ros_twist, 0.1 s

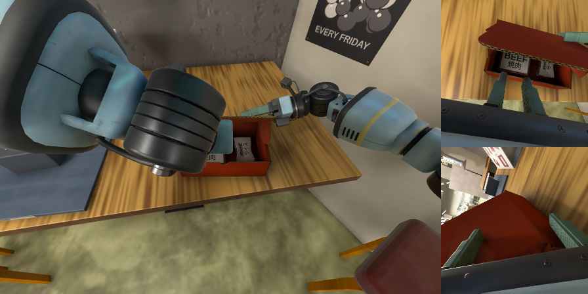R 635 -83 100, 0 94 -33, 59 -26 -76, 110. L 465 41 183, 60 1 -80, 2 -100 -1, 26. Base. Head 0 50. Camera 226 0 456, 64 0 -77, 0 -100 0

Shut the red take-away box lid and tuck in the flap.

right_twist: {linear: {x: 0.000, y: 0.000, z: 0.000}, angular: {x: 0.00, y: 0.00, z: 0.00}}
right_gripper: {position: 0.110}
left_twist: {linear: {x: -0.011, y: -0.174, z: 0.117}, angular: {x: 0.01, y: 0.42, z: -0.01}}
left_gripper: {position: 0.050}
cmd_vel: {linear: {x: 0.000, y: 0.000}, angular: {z: 0.00}}
head: {pan: 0.00, tilt: 0.00}
